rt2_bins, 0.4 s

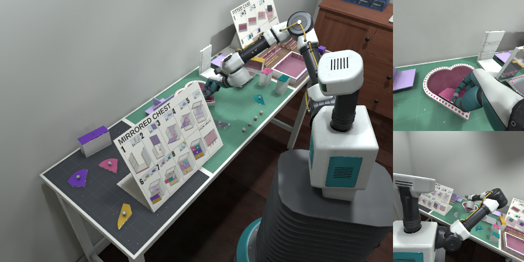R 544 -400 43, 49 25 -84, 45 -89 0, 2, tips 15 34 124, 16 57 125, 7 45 62, -10 43 56, -22 42 51. Base. Camera 402 810 997, 10 -71 -70, -99 -17 3

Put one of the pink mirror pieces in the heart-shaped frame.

0 127 128 121 128 128 128 255 128 128 128 128 128 128 128 128 128 128 128 128 128 128 128 128 128 128
